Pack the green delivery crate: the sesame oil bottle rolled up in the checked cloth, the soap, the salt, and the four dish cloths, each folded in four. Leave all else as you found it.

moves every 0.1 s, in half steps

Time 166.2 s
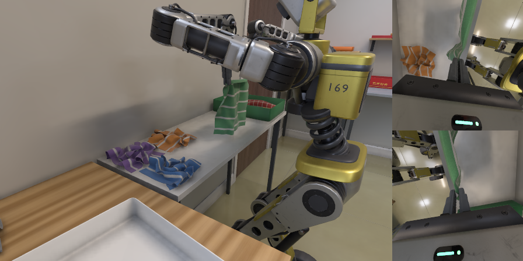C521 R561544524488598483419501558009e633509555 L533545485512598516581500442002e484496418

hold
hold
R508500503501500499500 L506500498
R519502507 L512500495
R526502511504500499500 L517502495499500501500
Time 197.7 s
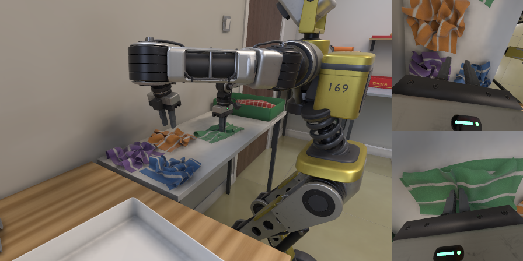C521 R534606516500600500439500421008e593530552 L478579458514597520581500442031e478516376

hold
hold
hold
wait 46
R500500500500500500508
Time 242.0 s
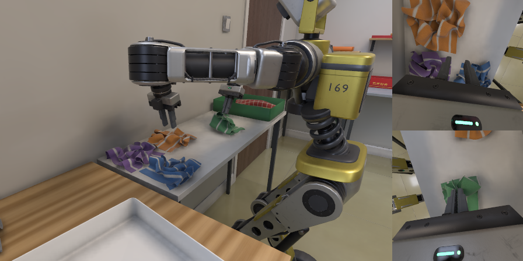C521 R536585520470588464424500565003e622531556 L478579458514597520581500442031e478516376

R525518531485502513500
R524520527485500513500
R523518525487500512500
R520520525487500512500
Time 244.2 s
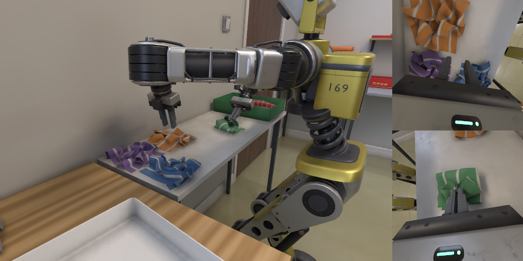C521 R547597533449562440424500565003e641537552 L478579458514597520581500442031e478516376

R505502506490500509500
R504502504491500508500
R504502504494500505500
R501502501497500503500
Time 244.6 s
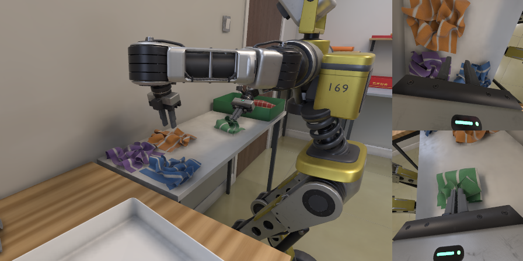C521 R548598534446555437424500565003e642538551 L478579458514597520581500442031e478516376

hold
R500500500
hold
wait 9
R500500500499500501503
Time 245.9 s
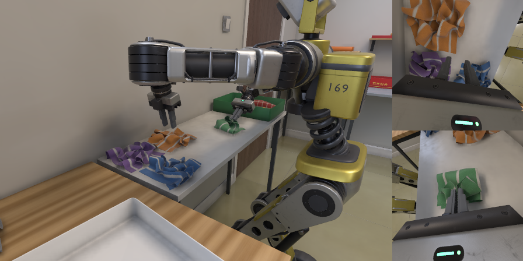C521 R548598534446555436424500565003e642538551 L478579458514597520581500442031e478516376

R500500500499500501508
hold
R500500500500500500508
R500502503
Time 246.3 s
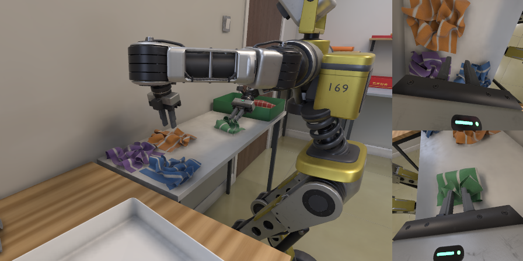C521 R548598534445554436424500565019e642538551 L478579458514597520581500442031e478516376

R501502504500500500508
R503500503
R503500503500500500507
R503500503
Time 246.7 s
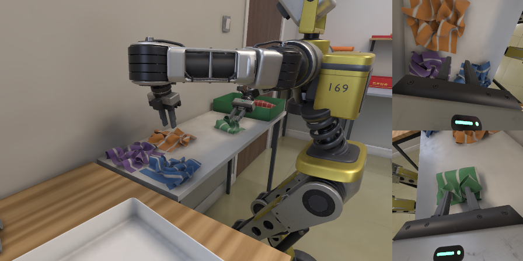C521 R549598535445554436424500565034e642538551 L478579458514597520581500442031e478516376

R504500504
R509500510
R513498515501500499500
R517498519503502497500
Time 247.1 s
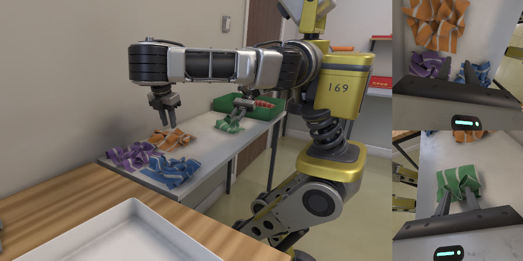C521 R550598537446555436424500565034e643538551 L478579458514597520581500442031e478516376

R517498522504502496503
R513496518506500495500
R506492510507500493500
R503482503512500489500
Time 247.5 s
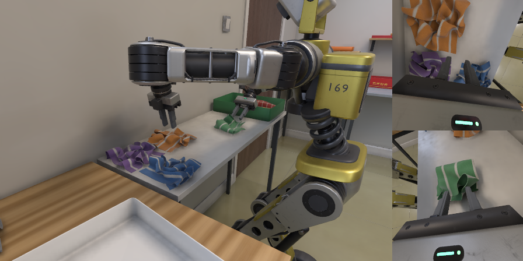C521 R553597540447559439424500566037e644535551 L478579458514597520581500442031e478516376

R501472499516502485500
R497462497519500483500
R496458496522500480500
R495464494522498480500
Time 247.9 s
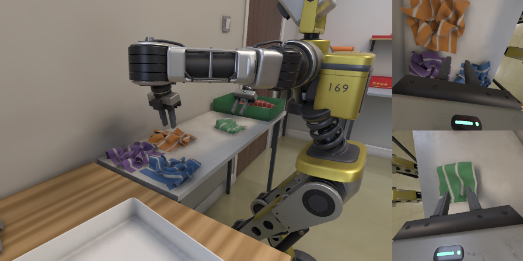C521 R553590540455573449425500566037e645531551 L478579458514597520581500442031e478516376

R496472493521496484500
R492480488519492486500e477490510
R488482484518490487500
R483484481518486487500
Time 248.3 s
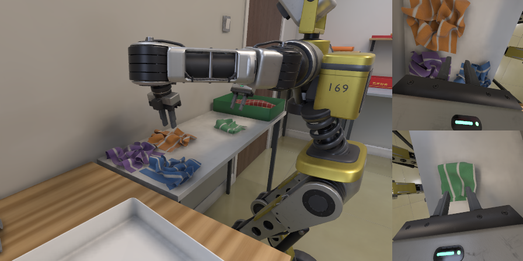C521 R551584537467585459422499562037e641529553 L478579458514597519581500442031e478516376

R483486478518484487500
R479488473518484487500
R478492472516482488500
R479496476513484491500
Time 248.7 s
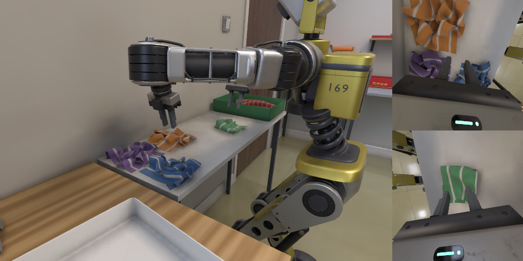C521 R547582532480592467415500552037e630530556 L478579458514597520581500442031e478516376

R484498482509488495500
R492500491504492499500
R499500496
R500500500500500500500
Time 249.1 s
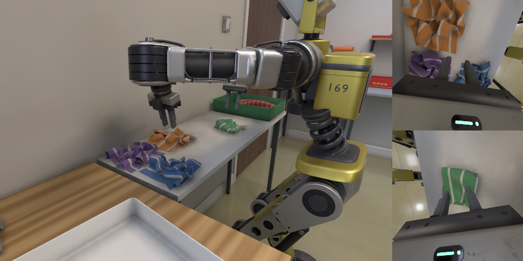C521 R545582530484594470411500546037e625530556 L478579458514597520581500442031e478516376

R500500500
R499500499500502500500
R497500497501508499500
R495502494503514495503
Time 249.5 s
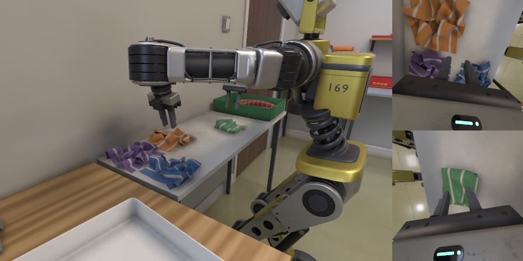C521 R545582530483594470412500548037e625530556 L478579458514597520581500442031e478516376

R492502491506524492500
R489500488509532492500
R489500488509536492500
R491502487509536492500
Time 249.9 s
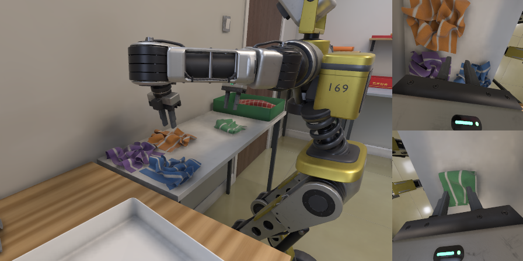C521 R543582527484596479425502566040e622530557 L478579458514597520581500442031e478516376

R491502490509536492500
R491500490506536492503
R491500490506536492500
R494502490506534492500
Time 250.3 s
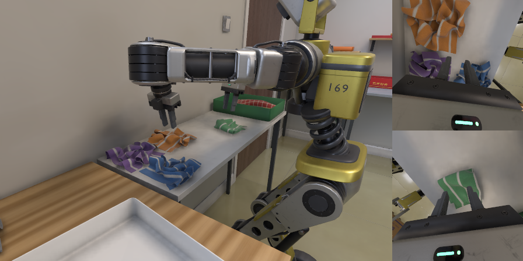C521 R541582525485598489446501584043e616530557 L478579458514597520581500442031e478516376

R494502490505532493500
R492502491505532493500
R493502493505534493500e475496499
R495502494503534495503e476496497
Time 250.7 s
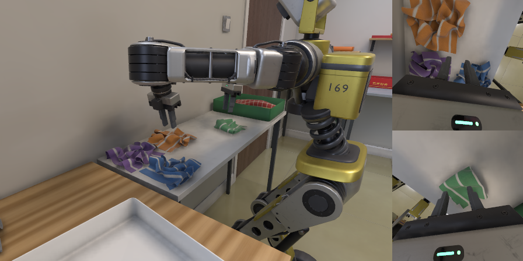C521 R539583523489599496468500595043e611530556 L478579458514597520581500442031e478516376

R496502493502532496500e482500498
R496502493500530494500e482502498
R496502493500530494500e482500498
R495502494499530496500
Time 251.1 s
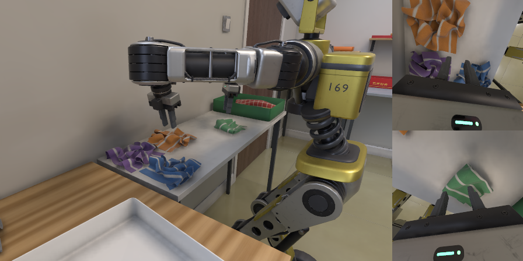C521 R538583521492600499491501600046e607530556 L478579458514597520581500442031e478516376

R496504496500532497500
R496504496499532496500
R498506494499534496500
R498506494500534497500
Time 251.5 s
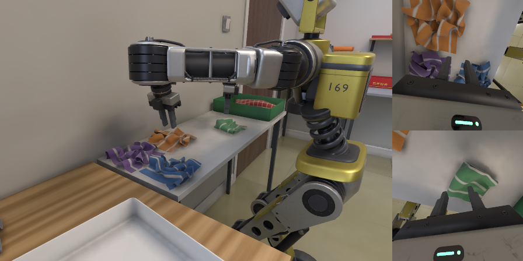C521 R538584520495600500515501599046e604531555 L478579458514597520581500442031e478516376

R498508494500534497500
R497508497499534496500
R496508498499536496500
R497510497499536499500
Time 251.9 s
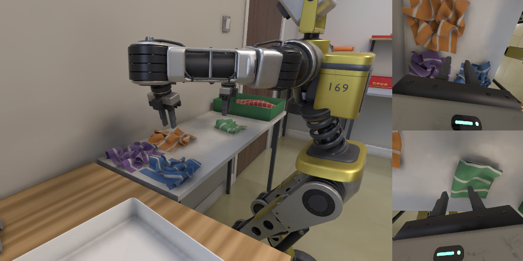C521 R537586520497600500540501592046e602533554 L478579458514597520581500442031e478516376

R497510497499536499500
R497510497500536497500
R497510497500536497500
R499512499499536499500
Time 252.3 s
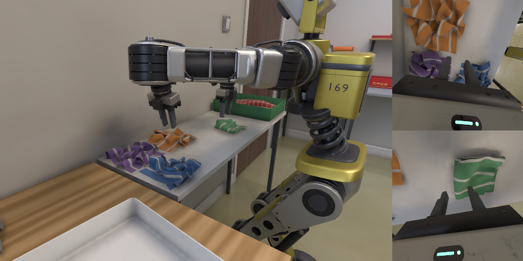C521 R536588519499600501563500578046e600534554 L478579458514597520581500442031e478516376

R500510500499530499500
R500506500499522499500
hold
hold
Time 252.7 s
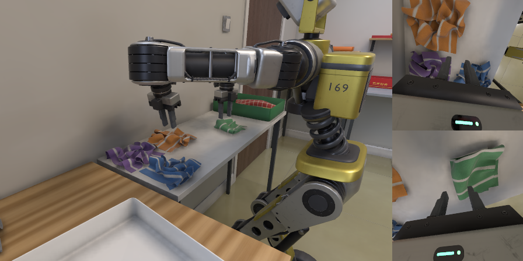C521 R536589519500600500575500566046e600536553 L478579458514597520581500442031e478516376

R500500500500500500500
hold
R500502500
R500508500
R500518500
R500528500
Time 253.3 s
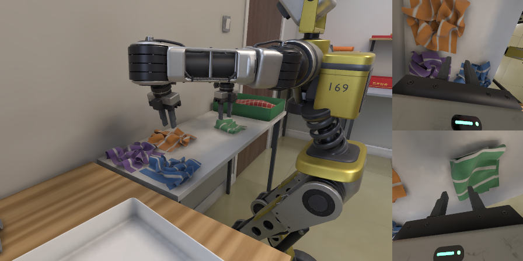C521 R536590519500600500575500566046e600536553 L478579458514597520581500442031e478516376

R500534500
R500536500
R501538499
R500538497
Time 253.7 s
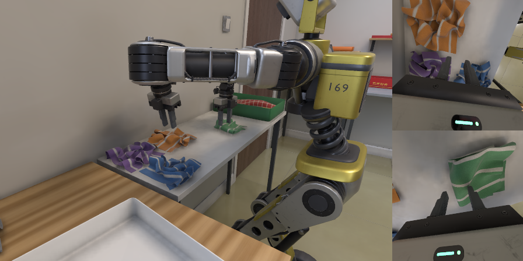C521 R536598519500600500575500566046e600540552 L478579458514597520581500442031e478516376

R500536500
R500530500
R500522500
hold
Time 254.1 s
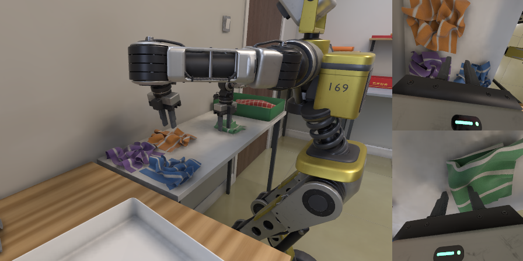C521 R536605519500600500575500566046e600543551 L478579458514597520581500442031e478516376

R500504500
hold
R500500500
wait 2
R500502500
hold
R500504500
hold
R500504500
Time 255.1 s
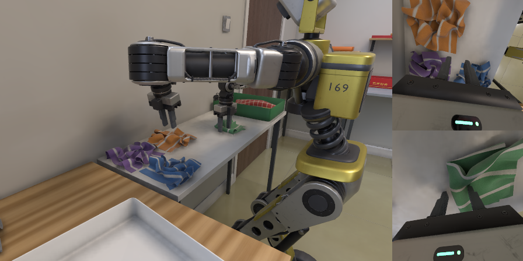C521 R536606519500600500575500566046e600543551 L478579458514597520581500442031e478516376

R500504500500500500493
R501504501
R503504503500500500495
R505504503
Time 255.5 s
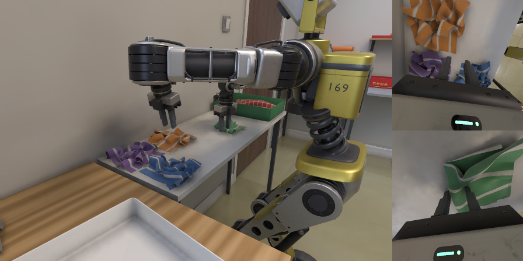C521 R537606519500600500575500566035e601543551 L478579458514597520581500442031e478516376

R505504503499498501490
R505504503500500500490
R504506504500500500497
R504506504
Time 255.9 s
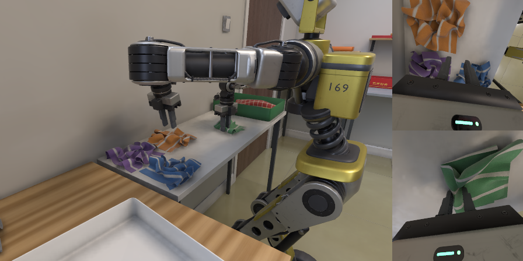C521 R537606520500600500575500566022e602543552 L478579457514597520581500442031e478516376

R505506503500500500493
R507506505
R507506505500500500495
R507506505
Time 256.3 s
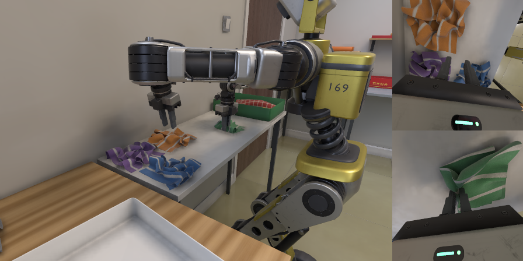C521 R538606520500600500575500566011e603543552 L478579457514597520581500442031e478516376

R507506505500500500495
R507506505
R508506506
R508506506
